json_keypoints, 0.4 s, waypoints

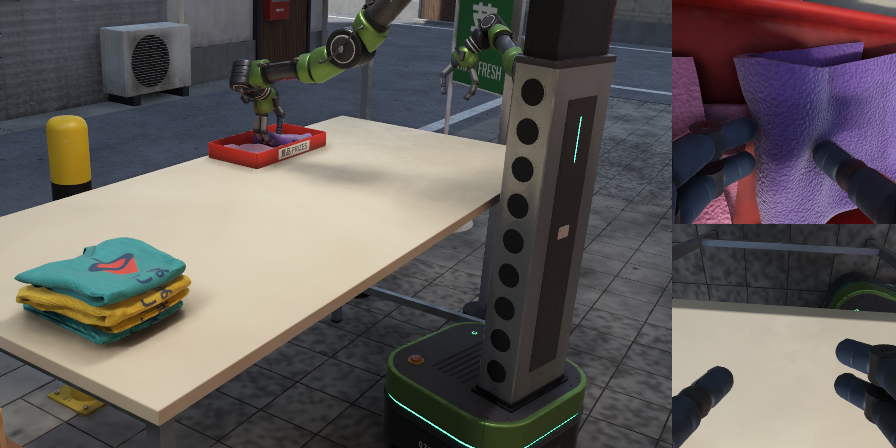R 492 -345 136, -3 27 -96, -92 -39 -8, 62, tips 0 -40 145, 12 39 147, -12 38 147. L 648 290 42, 8 -29 -95, 26 -92 30, 35, tips 0 27 146, 12 -26 147, -12 -25 147. Base. Camera -1133 1636 603, 69 -63 -35, -66 -75 4
{"right": {"points": [495.6, -378.1, 251.4, 529.8, -329.4, 139.5, 454.8, -361.3, 132.6], "thumb": [0.0, -40.0, 145.4], "index": [11.5, 39.4, 146.6], "middle": [-11.5, 38.3, 146.8]}, "left": {"points": [638.7, 325.1, 156.0, 655.3, 264.9, 50.0, 641.1, 315.0, 33.4], "thumb": [0.0, 26.5, 145.8], "index": [11.5, -25.6, 146.7], "middle": [-11.5, -24.8, 146.8]}, "base": [0.0, 0.0, 0.000]}

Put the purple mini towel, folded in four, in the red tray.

{"right": {"points": [495.4, -378.5, 251.4, 529.6, -329.7, 139.5, 454.7, -361.6, 132.5], "thumb": [0.0, -40.0, 145.5], "index": [11.5, 39.5, 146.6], "middle": [-11.5, 38.7, 146.8]}, "left": {"points": [640.7, 320.4, 165.9, 656.3, 263.0, 56.5, 638.5, 325.8, 41.5], "thumb": [0.0, 32.1, 145.7], "index": [11.5, -30.9, 146.6], "middle": [-11.5, -32.0, 146.6]}}
